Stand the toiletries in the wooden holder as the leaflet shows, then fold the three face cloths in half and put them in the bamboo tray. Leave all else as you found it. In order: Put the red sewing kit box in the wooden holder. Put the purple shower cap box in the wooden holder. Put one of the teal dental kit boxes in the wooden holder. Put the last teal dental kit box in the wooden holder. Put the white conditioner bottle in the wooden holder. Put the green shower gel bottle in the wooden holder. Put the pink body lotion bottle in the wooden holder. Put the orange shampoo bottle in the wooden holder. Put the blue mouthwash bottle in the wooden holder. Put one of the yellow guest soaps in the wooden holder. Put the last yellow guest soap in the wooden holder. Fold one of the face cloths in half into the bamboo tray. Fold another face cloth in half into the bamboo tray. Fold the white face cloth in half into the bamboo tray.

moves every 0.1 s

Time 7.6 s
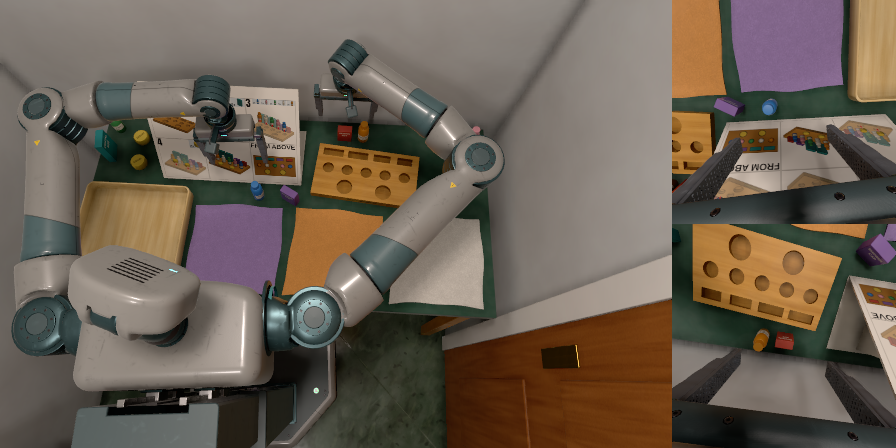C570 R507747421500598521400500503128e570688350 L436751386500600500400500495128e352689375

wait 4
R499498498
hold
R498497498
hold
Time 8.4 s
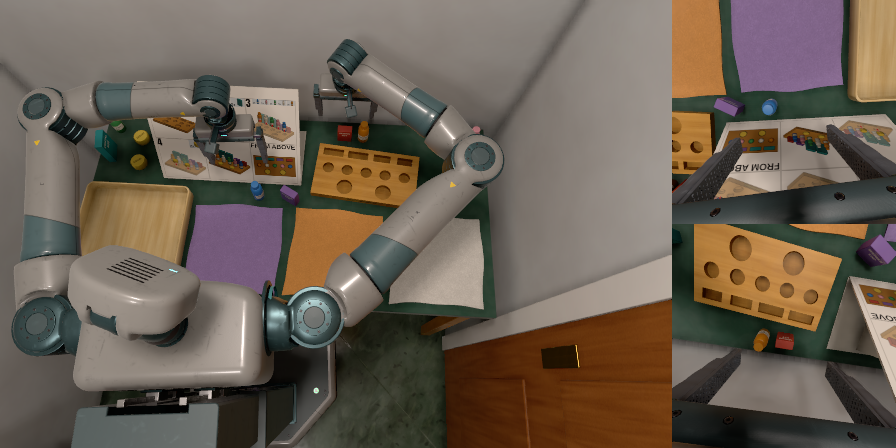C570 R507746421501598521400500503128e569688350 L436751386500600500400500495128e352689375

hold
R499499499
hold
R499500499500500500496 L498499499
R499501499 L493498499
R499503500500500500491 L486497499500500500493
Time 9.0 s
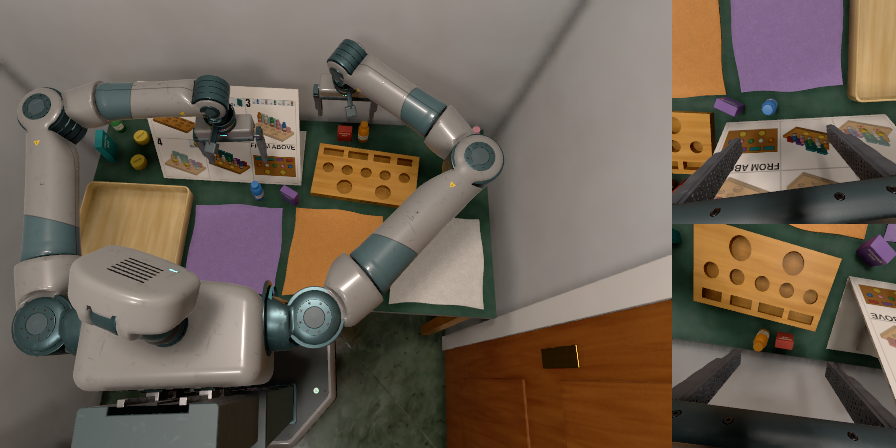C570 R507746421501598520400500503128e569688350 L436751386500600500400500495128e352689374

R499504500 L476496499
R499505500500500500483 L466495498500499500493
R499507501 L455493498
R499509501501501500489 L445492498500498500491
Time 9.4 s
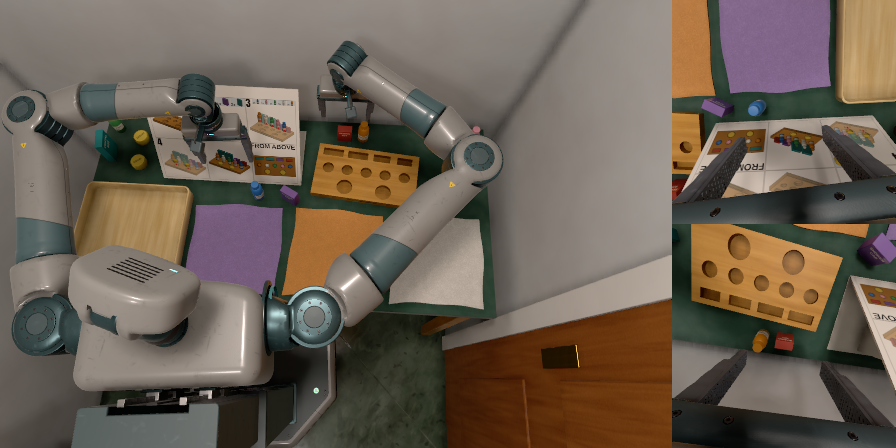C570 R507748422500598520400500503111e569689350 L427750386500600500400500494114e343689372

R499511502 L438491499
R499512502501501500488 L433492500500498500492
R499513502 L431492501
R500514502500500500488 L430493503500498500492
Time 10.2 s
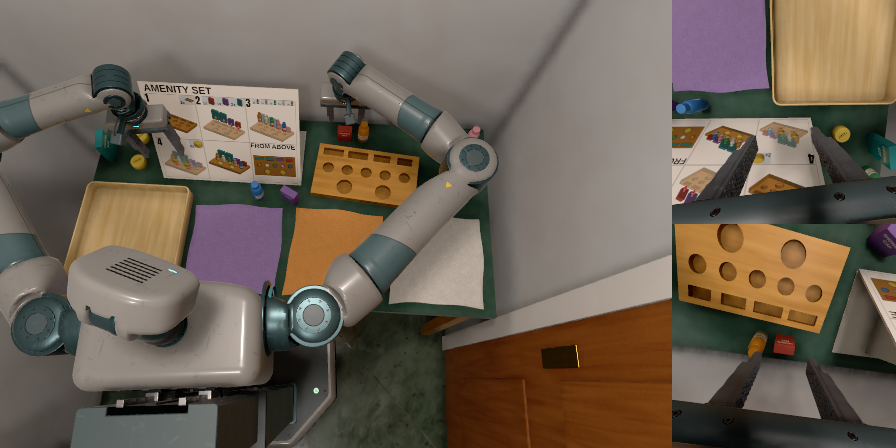C570 R507758424501598521400500505068e569693351 L385746388501600500400501491081e307691354

R500518503 L431498514500498501500
R500519504500501500494 L432500516500498501492
R500518504 L433502518500498500500
R500518503 L434503520500497500492
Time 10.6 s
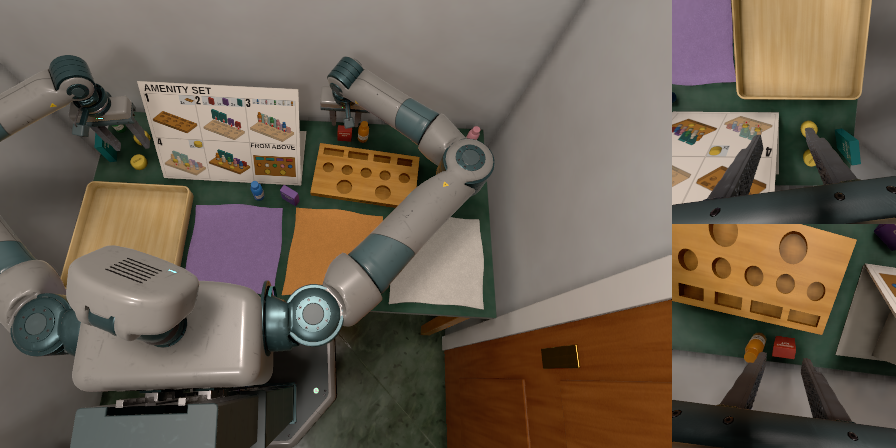C570 R507764425501598520400500506053e568696352 L363746393501600500401501488065e295692343

R500517503 L434504522
R500515503501500500497 L436505524501497501494e483503480
R500514502e496506504 L440506525
R500513502e497505503 L445506524501498501496
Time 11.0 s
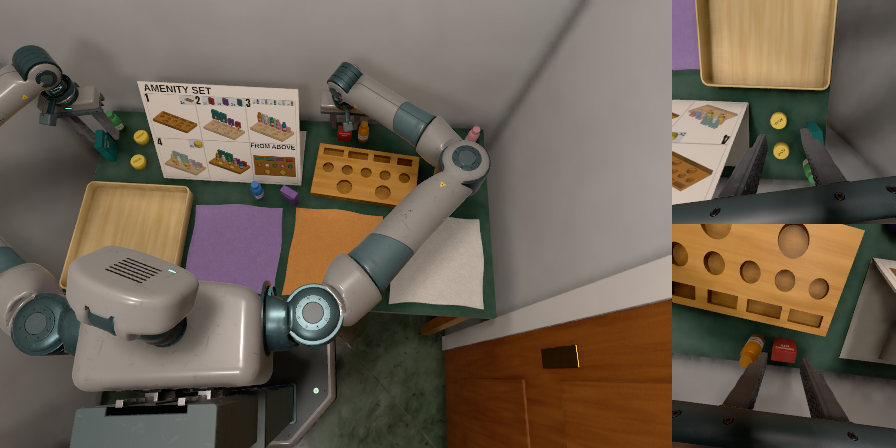C570 R507769426501598521400500506050e568699353 L343748401501600500401501486051e289694336

R501510501e497503503 L452505522
R501508501 L461505519501498501500
R501506501 L471504514
R500505500 L480502510
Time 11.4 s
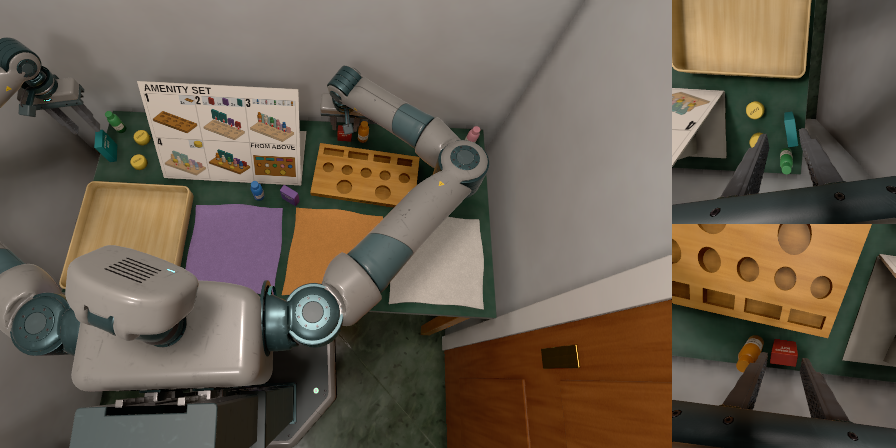C570 R507773427501598521400500506050e567699353 L329749407501600500401501484047e287694333

R500504500 L488501505
L495500502500500500497
R500500499 L498499500500500500497
L500499499
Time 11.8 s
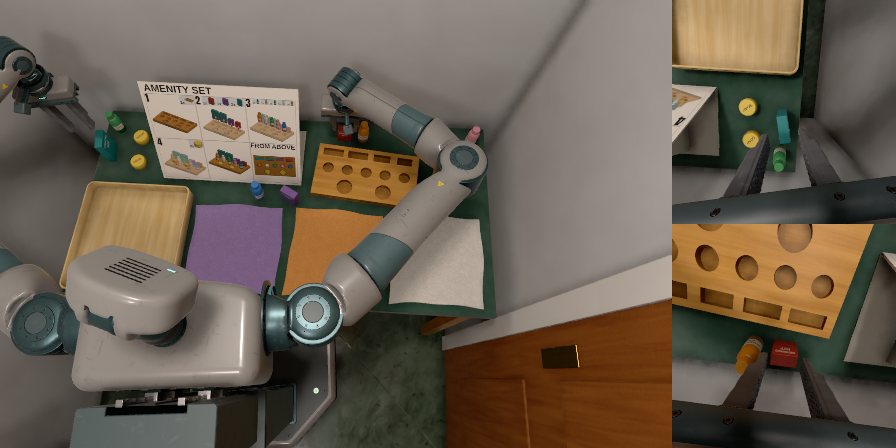C570 R507774427501598521400500506050e567700353 L326750409501600500401501484044e287694333

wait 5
R501499499 L501498498
hold
hold
hold
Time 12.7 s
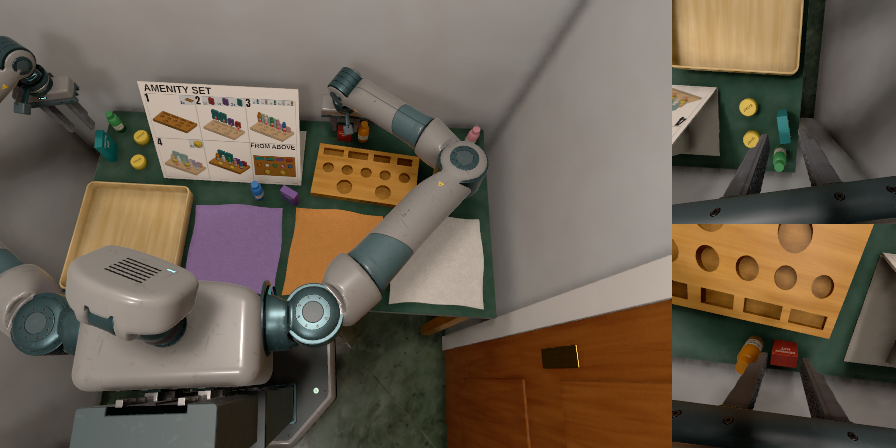C570 R507774427501598521400500506050e567700353 L326750408500600500401500484044e287694333

R501500500
R501503500
R500507501
R500510501
R500512502
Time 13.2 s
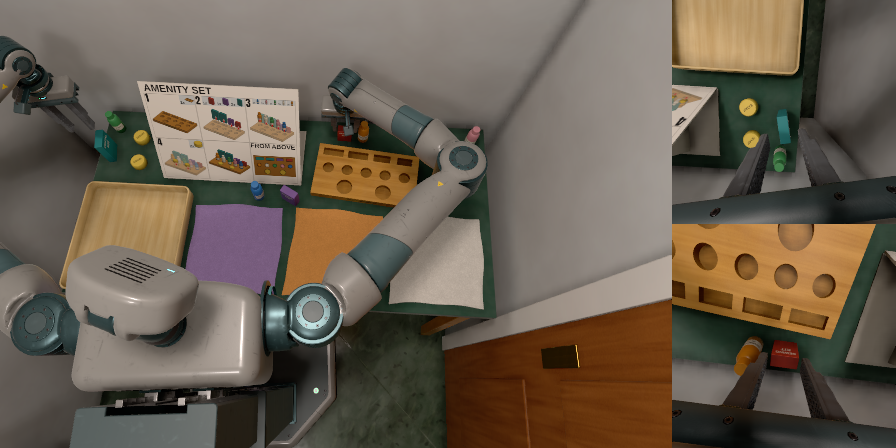C570 R507776428501598521400500506050e567701354 L326750408500600500401500484044e287694333

R501512502500500499500
R501512502
R500512502
R500510501
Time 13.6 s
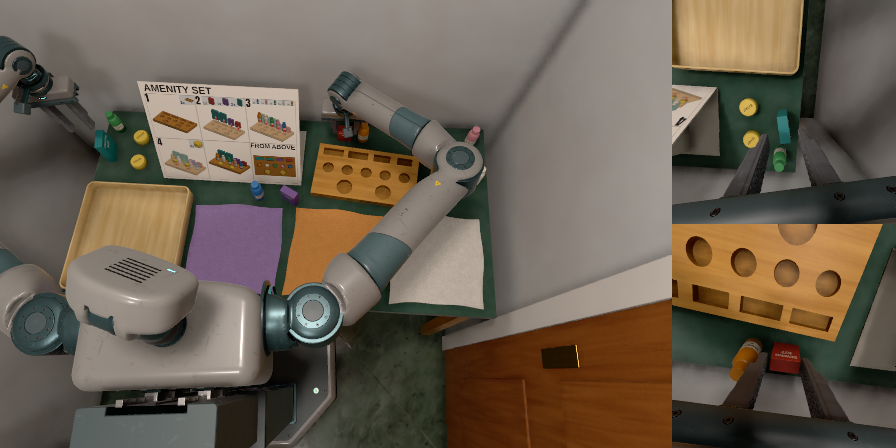C570 R507780429502598521400501506050e566703354 L326750408500600500401500484044e287694333

R500507500
hold
hold
hold
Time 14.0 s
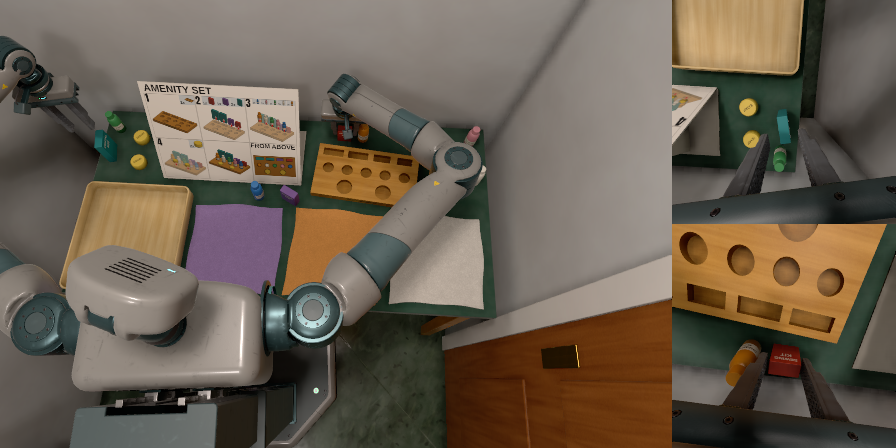C570 R507782429502598521400501506050e566704355 L326750408500600500401500484044e287694333

R500499499500500500497
hold
R500499499500500500497
hold
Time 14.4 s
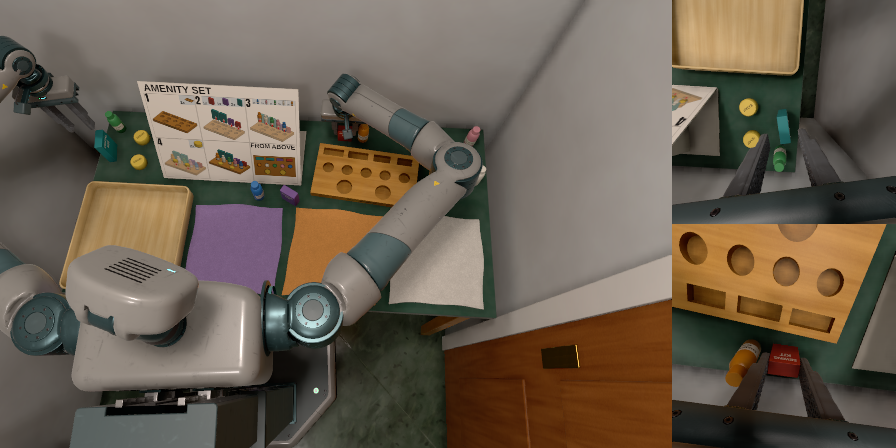C570 R507782429502598521400501506043e566704355 L326750408500600500401500484044e287694333

R500499499500500500497
hold
R500499499500500500497
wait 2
R500493499
R501487498
R501478497
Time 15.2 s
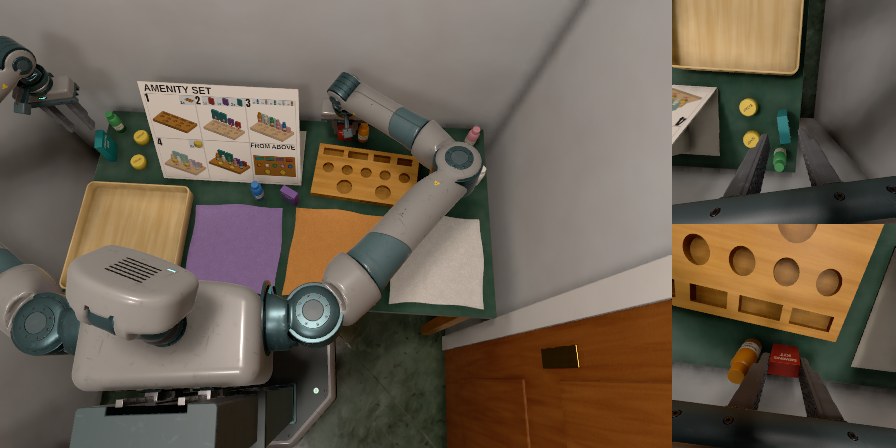C570 R507780429502598521400501506043e566703355 L326750409500600500401500484044e287694333

R501473495
R502473489500501500500
R503477482
R505483473500502501500
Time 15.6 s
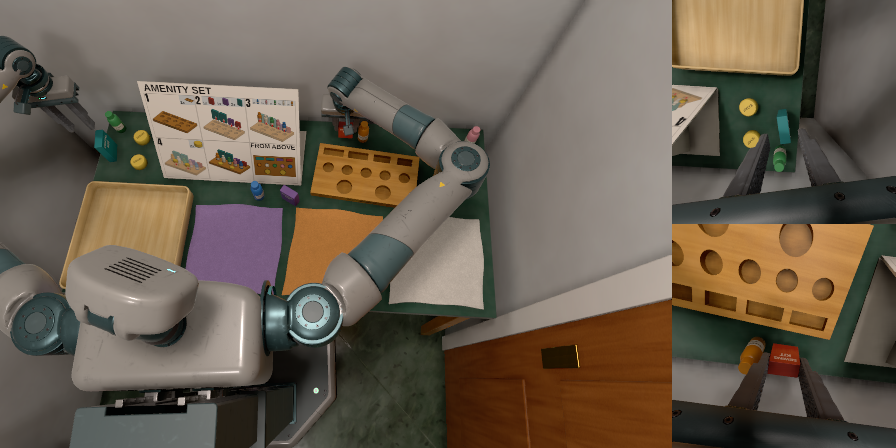C570 R508772425502598521400501506043e568700353 L326750408500600500401500484044e287694333

R509489466
R515492465500502501500
R524494466500502500500
R536496471499503500500e525496468 Le502501503
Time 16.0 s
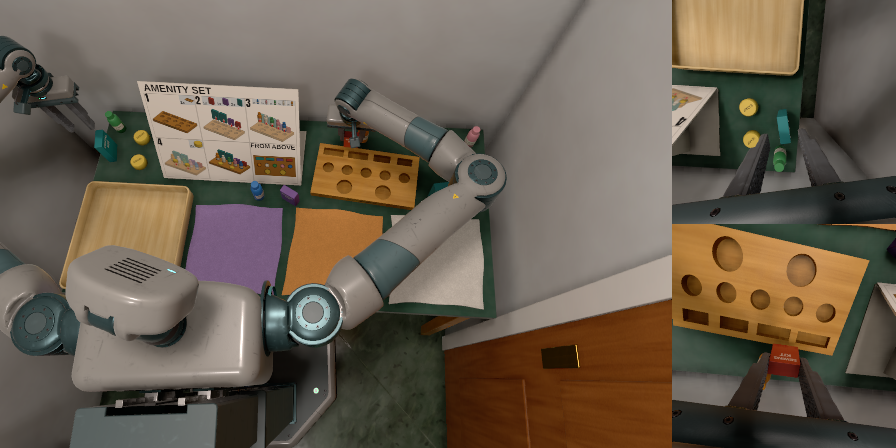C570 R513770415502598521400500509043e575699345 L326750408500600500401500484044e287694333

R547498476
R557499481499503500500
R562499485
R564499487500502500500
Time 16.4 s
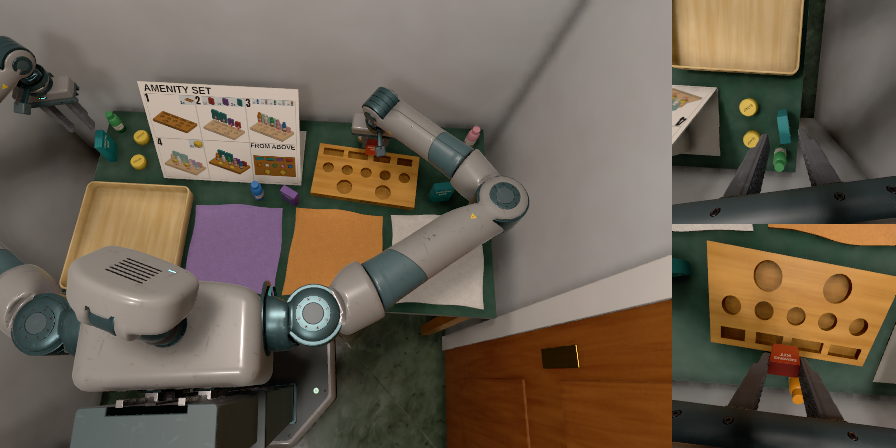C570 R531769409502598521401500511043e584698333 L326750408500600500401500484044e287694333

R562499488500502499500
R555500489500502499500
R547502491
R536508493
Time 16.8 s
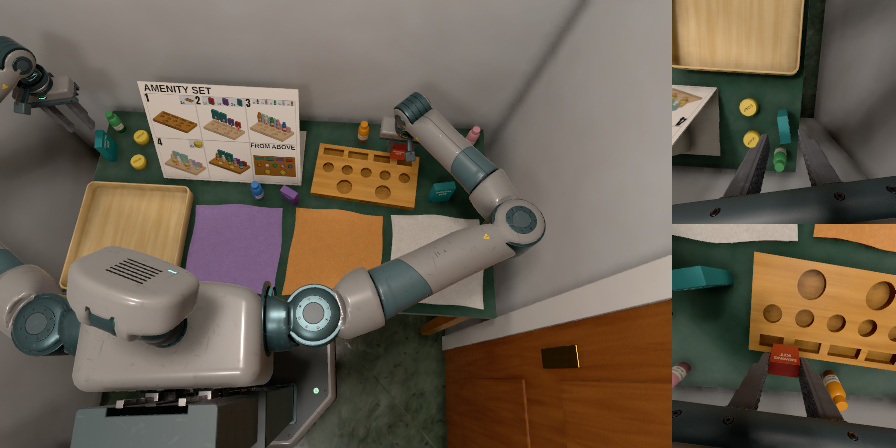C570 R548770406503598521401500513043e590699321 L326750408500600500401500484044e287694333

R526513495500501500500
R516515496
R508514498
R503510498
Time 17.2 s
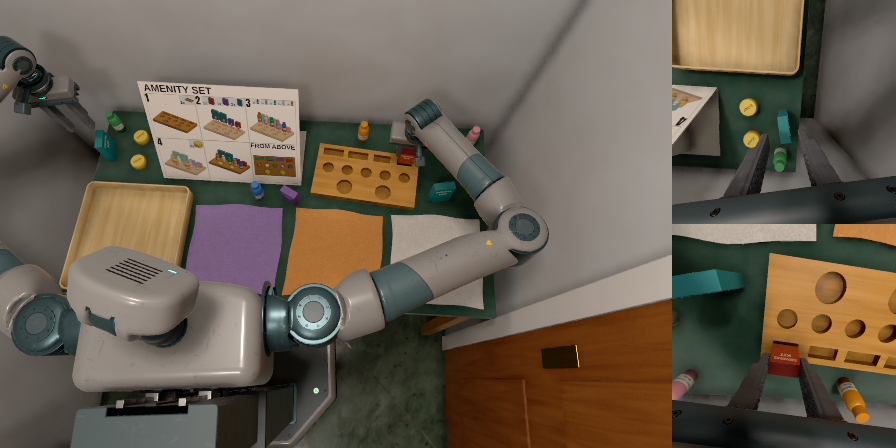C570 R554775406503598520401500514043e592701317 L326750408500600500401500484044e287694333

hold
hold
hold
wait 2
R499500500501500499500
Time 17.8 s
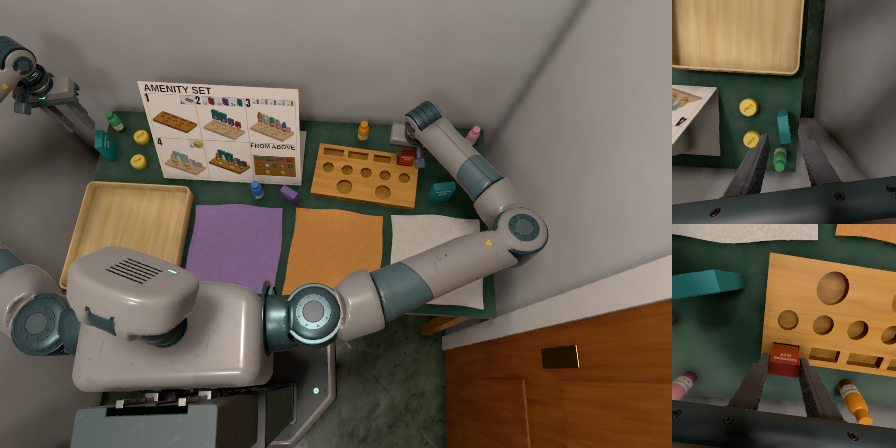C570 R554776405503598520401500514043e592701317 L326750408500600500401500484044e287694333

R499502500
R498503500
R499504499
R499505499
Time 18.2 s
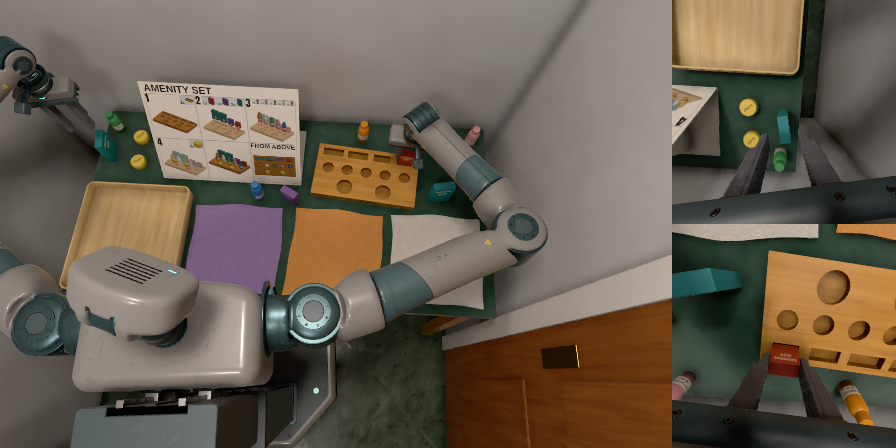C570 R553777406504598521401501514043e592701317 L326750408500600500401500484044e287694333

R500505499
R500505499
R500505499
R500505499
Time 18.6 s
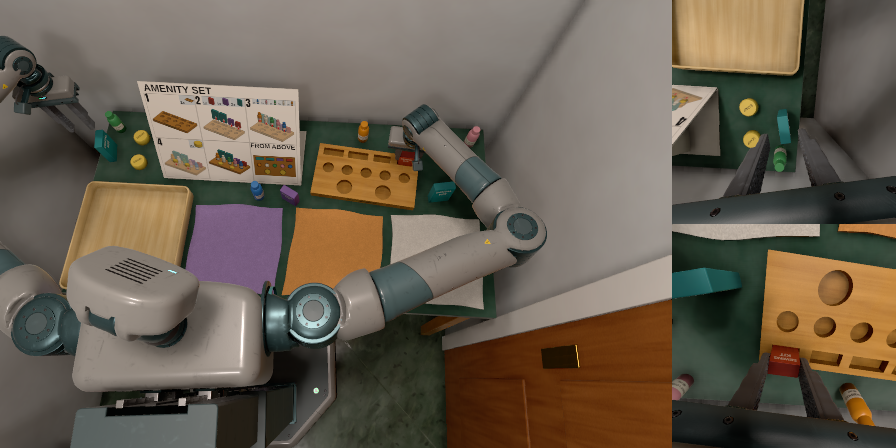C570 R553779406504598521401501514043e592702317 L326750408500600500401500484044e287694333

R500505499e499497504
R499504499e498498504
R499503499
R500499499
hold
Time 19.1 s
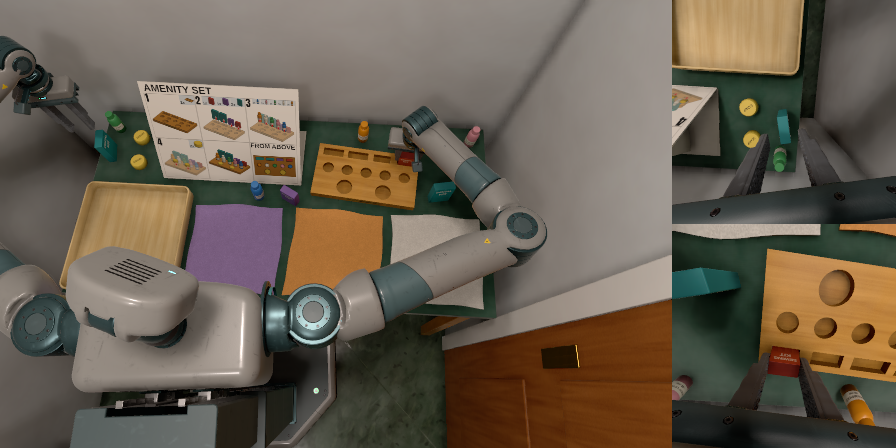C570 R553780406504598521401501514043e592701317 L326750408500600500401500484044e287694333

hold
hold
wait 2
R499499499500500500512
hold
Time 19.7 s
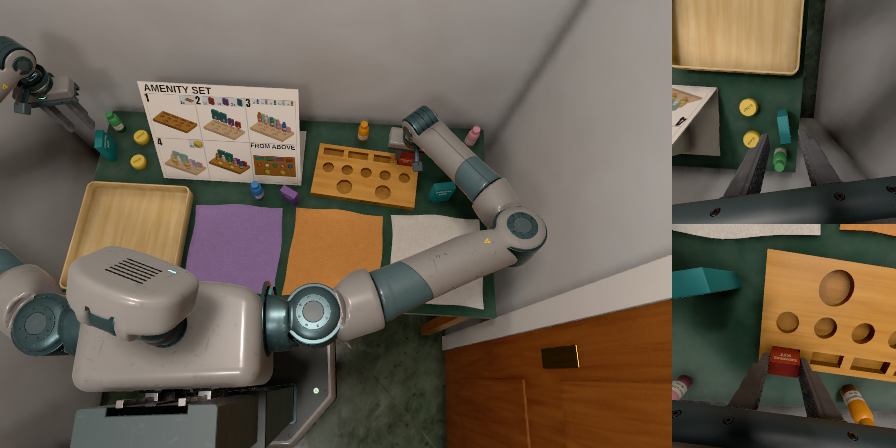C570 R553780406504598521401501514043e592701317 L326750408500600500401500484044e287694333

hold
hold
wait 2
R500493499
R501486499
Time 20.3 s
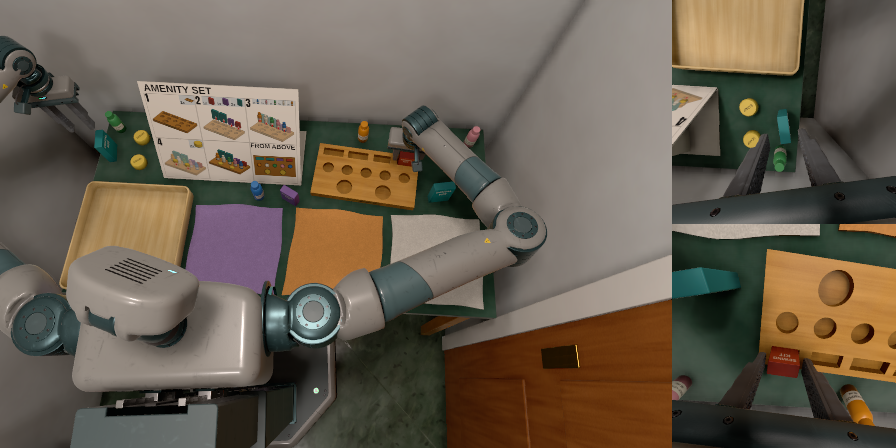C570 R553780406504598521401501514055e592701317 L326750408500600500401500484044e287694333

R501475500
R499467499
R496464498500502501500
R493466497500504501500
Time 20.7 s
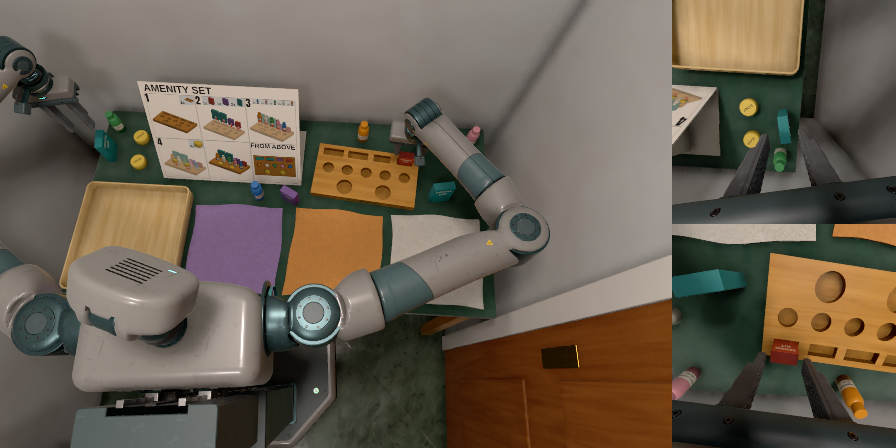C570 R553771406503598521401500514055e592699317 L326750408500600500401500484044e287694333

R489473495499507502500
R485480494499510502500
R479489492499513503500
R474494490499516503497
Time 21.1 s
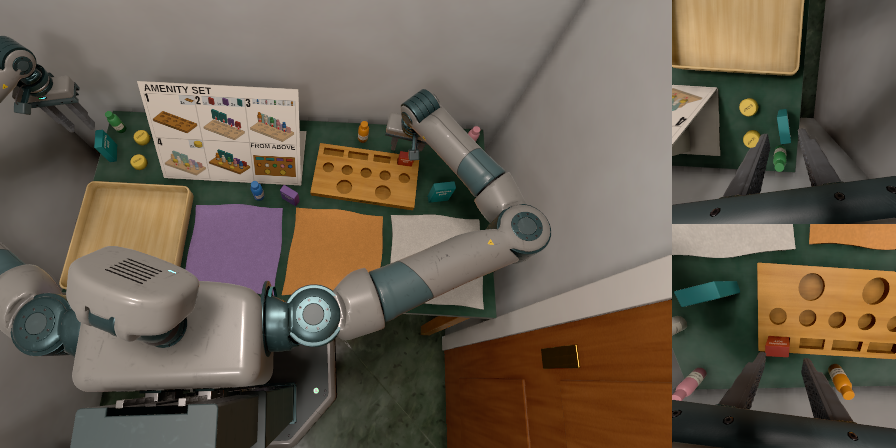C570 R549764404503598520403498524055e592698318 L326750408500600500401500484044e287694333

R469498488498519504500
R466499487498522505500
R464499486498523505500
R463499486498524505500
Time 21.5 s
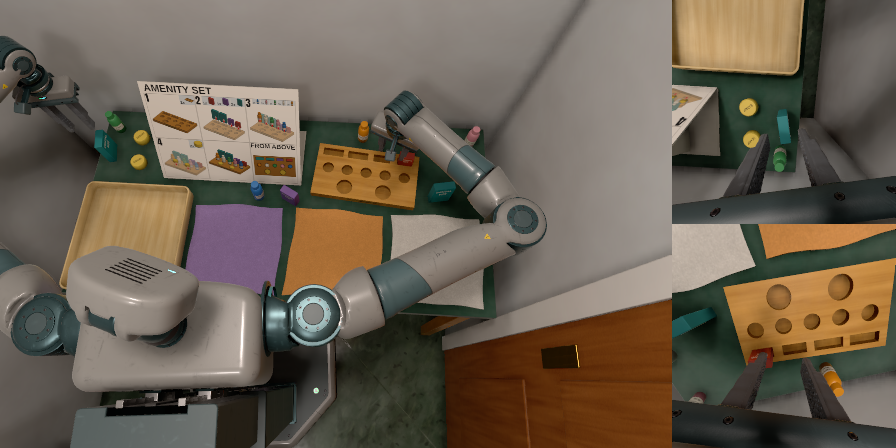C570 R539764400503598518411495545052e590698322 L326750408500600500401500484044e287694333

R463499486498524505500
R463500486498524504497
R463500486498524504500
R463500486498524504500
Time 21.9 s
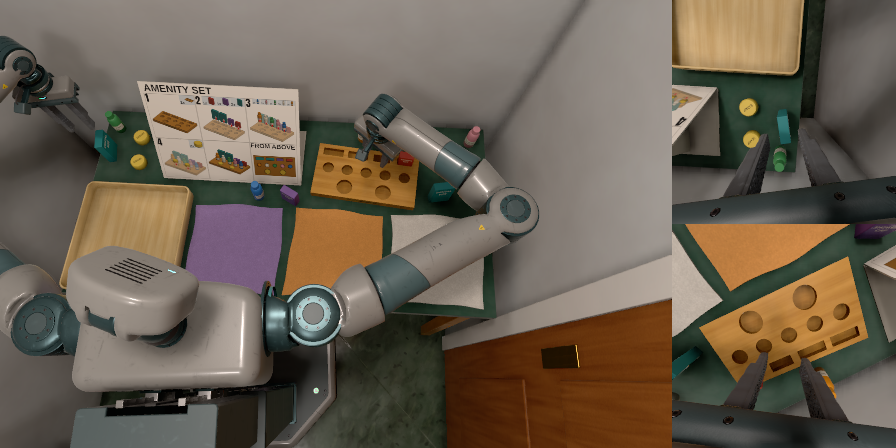C570 R527764396503599515426492567049e587698327 L326750408500600500401500484044e287694333

R462499486498524504500e487497522 Le501502502
R462499486498524504497e485496524
R463499486498524504500
R463499485498524504500
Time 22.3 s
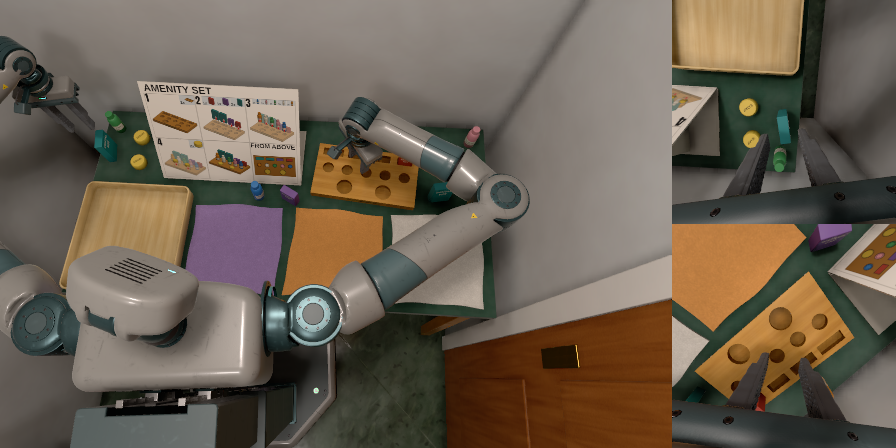C570 R515764392503599512447491584046e583697334 L326750408500600500401500484044e287695333

R463499485497524504500
R463500485497524503500
R463500486497524503500
R463500486498524503497
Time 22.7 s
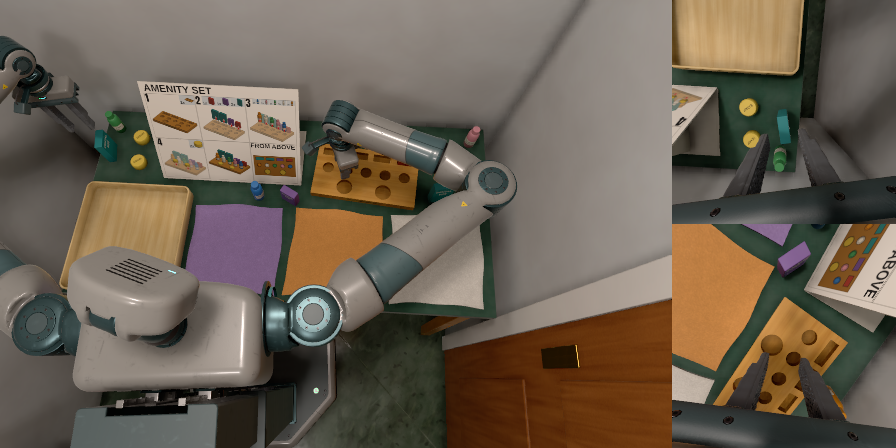C570 R504764388502600509472492596046e578697342 L326750408500600500401500484044e287695333

R463499486498524503500
R463499486498524502500
R463499486498524502500e477498526
R463500486498524502500e475497526
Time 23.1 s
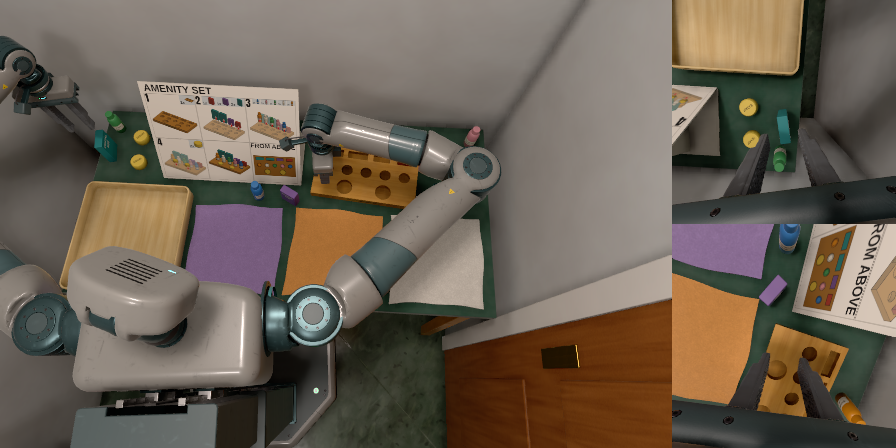C570 R492764383501600506498494600043e571697350 L326750408500600500401500484044e287695333

R463500486498524502500
R464500486497524502496
R464499486497524502500
R465499486497523502500
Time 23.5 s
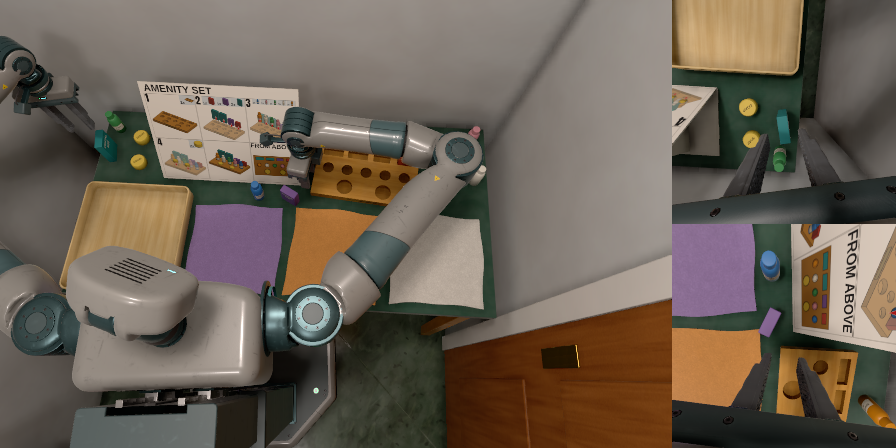C570 R480764379501600503525497597039e562696358 L326750408500600500401500484044e287695333

R468501487498521501500
R472504489498518501500
R478510491499515501500
R483516493499511501500
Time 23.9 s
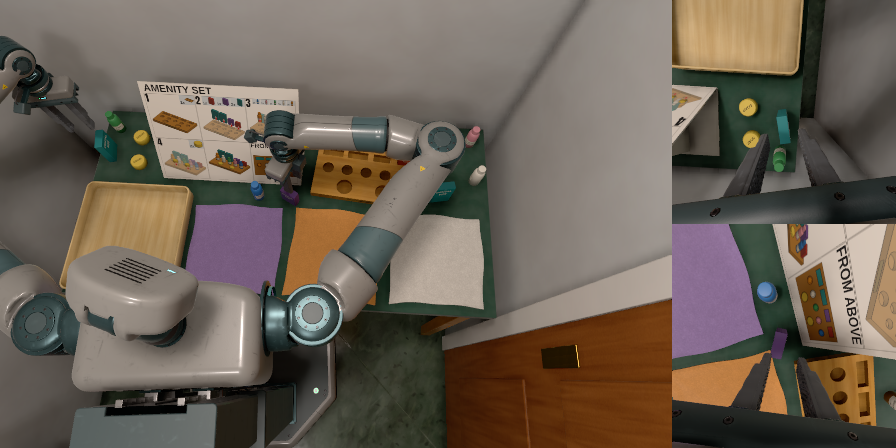C570 R470765376500600501545499589039e555697364 L326750408500600500401500484044e287695333

R489524495499508500500
R493529496
R496531497500503500500e496517503
R499530498
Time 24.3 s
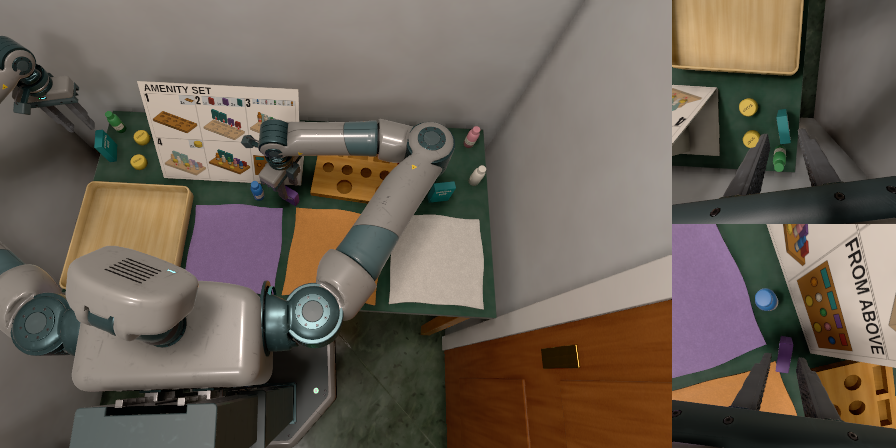C570 R467774374501600500551500586039e551702366 L326750408500600500401500484044e287695333

R500525499
R501520499
R501512499
hold
